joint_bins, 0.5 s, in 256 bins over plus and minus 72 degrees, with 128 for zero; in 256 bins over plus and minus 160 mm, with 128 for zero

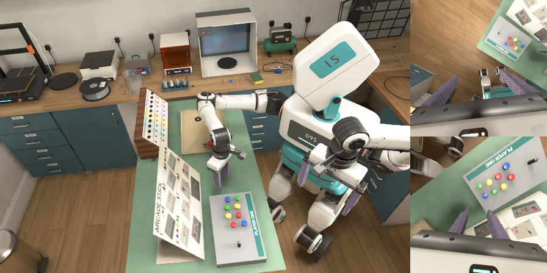R joints 95 47 -79 107 -83 103 -39, 437 -208 968, 2 1 -100, 98 18 2, 52. L joints 157 23 -128 77 -33 104 -141, 404 176 1224, 0 0 -100, 0 -100 0, 128. Torso joints 306. Base. Camera 924 288 1951, -45 -53 -72, -71 70 -7

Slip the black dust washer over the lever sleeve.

126 168 134 150 133 132 120 103 128 128 128 128 128 128 128 255 128 128 128 128
